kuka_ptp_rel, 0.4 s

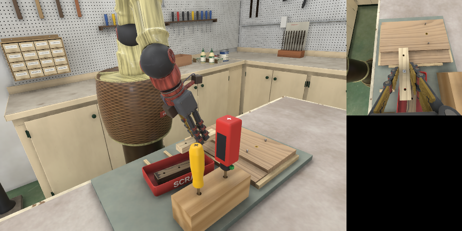R joints 35 31 23 99 38 43 41, 520 -205 109, 13 41 -90, 95 -30 0, 31. Torso joints 405. Base. Camera 821 -686 435, -58 71 -41, 79 61 -7

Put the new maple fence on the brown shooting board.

PTP_REL {A1 -8.43, A2 3.35, A3 -1.73, A4 -4.80, A5 1.64, A6 -0.20, A7 7.73}
GRIP(0.0)
